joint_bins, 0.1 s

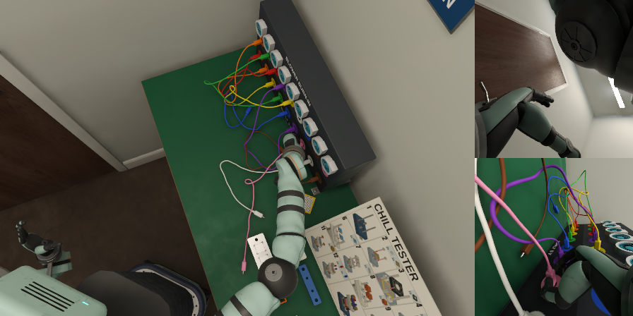R joints 100 49 -95 50 95 -31 -18, 805 -279 852, 44 -42 -79, 69 72 0, 3, tips 17 27 91, 16 48 92, 6 37 53. L joints -30 23 -18 144 0 79 27, 237 231 1001, 48 -50 72, -5 -83 -55, 81, tips 13 10 103, 18 -89 104, 3 -90 105. Torso joints 137. Base. Camera 374 -258 1875, 28 13 -95, 42 -91 0

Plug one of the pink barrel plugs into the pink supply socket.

129 130 126 132 124 128 134 2 128 122 130 128 134 130 128 128 128 128 128 128 128 128 129 128 255 128 128 128 128 128 128 128 128 128 128 128 128 128
